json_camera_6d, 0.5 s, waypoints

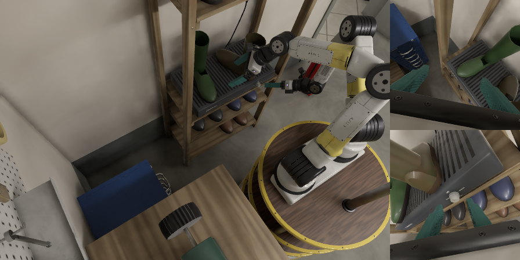R 419 -252 1626, -76 -9 65, 65 -11 75, 50. L 172 -243 1234, -54 24 81, 27 -86 44, 110. Camera 1397, 3 -45 -89
{"right": {"position": [0.419, -0.252, 1.626], "rotation": [0.000, -0.990, -0.140, 0.654, -0.106, 0.749], "gripper": 0.050}, "left": {"position": [0.172, -0.243, 1.234], "rotation": [-0.799, -0.453, -0.396, 0.271, -0.858, 0.436], "gripper": 0.110}}

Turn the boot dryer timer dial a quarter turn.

{"right": {"position": [0.419, -0.252, 1.626], "rotation": [0.000, -0.990, -0.141, 0.655, -0.106, 0.748], "gripper": 0.050}, "left": {"position": [0.181, -0.221, 1.219], "rotation": [-0.818, -0.439, -0.371, 0.260, -0.858, 0.443], "gripper": 0.110}}
